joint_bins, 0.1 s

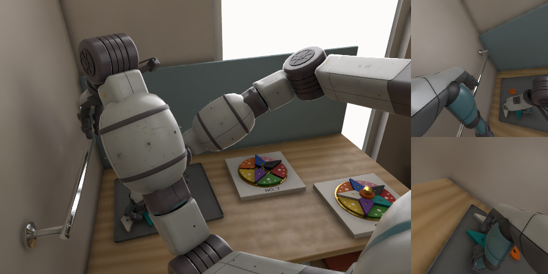R joints 91 28 -116 78 97 -21 -11, 759 -14 5, 2 3 -100, 56 83 3, 24, tips 24 27 134, 25 89 135, 9 54 93. L joints 54 -10 -6 106 -10 -115 3, 723 71 360, 0 0 -100, -100 0 0, 119, tips 21 14 152, 30 -130 154, 6 -130 154. Torso joints 562. Base. Camera 104 377 723, 60 -63 -50, -74 -67 -5

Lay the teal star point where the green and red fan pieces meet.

128 128 128 127 128 128 127 52 128 128 128 128 128 128 128 128 128 128 128 128 128 128 128 128 255 128 128 128 128 128 128 128 128 128 128 128 128 128
